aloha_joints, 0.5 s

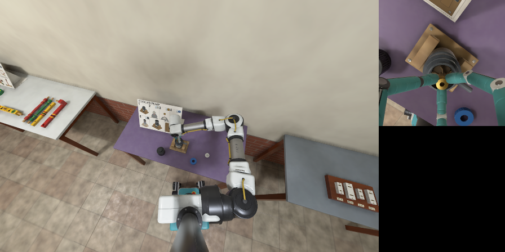R joints 85 14 -106 103 81 -74 -167, 494 74 161, 0 0 -100, -21 -98 0, 11, tips 0 -12 199, 10 6 199, -11 6 200. Torso joints 488. Base. Camera 44 -6 1215, 48 -1 -88, -3 -100 0
[1.488, 0.244, -1.858, 1.802, 1.414, -1.297, -2.910, 0.06, 0.000, -0.012, 0.199, 0.010, 0.006, 0.199, -0.011, 0.006, 0.200, 0.488, 0.000, 0.000, 0.000]

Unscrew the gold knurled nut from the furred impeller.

[1.467, 0.254, -1.833, 1.803, 1.402, -1.317, -2.398, 0.08, 0.000, -0.013, 0.199, 0.012, 0.007, 0.199, -0.012, 0.007, 0.200, 0.489, 0.000, 0.000, 0.000]
